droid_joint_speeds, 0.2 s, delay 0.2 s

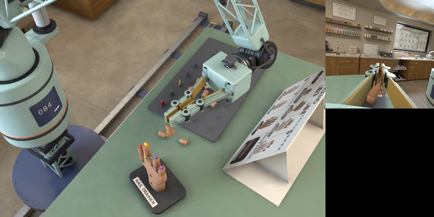R joints -27 57 97 -49 105 163, 665 50 246, -27 -96 -4, -96 28 -4, 7. Torso joints 121. Base. Camera 972 -414 968, -37 51 -78, 84 55 -5

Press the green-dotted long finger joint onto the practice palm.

[0.14, 0.06, 0.02, -0.01, 0.00, 0.01, 1.00, 0.000, 0.000, 0.000, 0.00]
